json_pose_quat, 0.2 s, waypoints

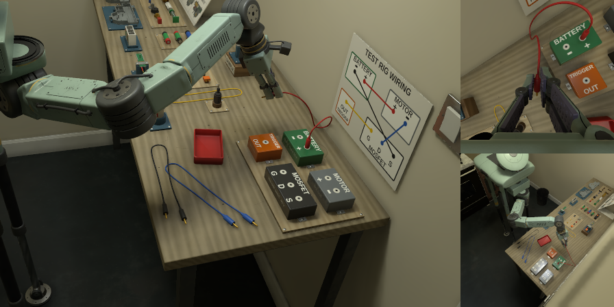R 844 -75 139, 47 -1 -88, -42 -88 -22, 10. Base. Camera 357 -1057 811, 28 72 -64, 95 -29 9
{"arm": {"position": [0.844, -0.075, 0.139], "rotation": [0.056, -0.940, 0.240, -0.237], "gripper": 0.010}, "base": [0.000, 0.000, 0.000]}

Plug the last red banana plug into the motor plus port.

{"arm": {"position": [0.853, -0.118, 0.153], "rotation": [0.050, -0.919, 0.199, -0.335], "gripper": 0.000}}
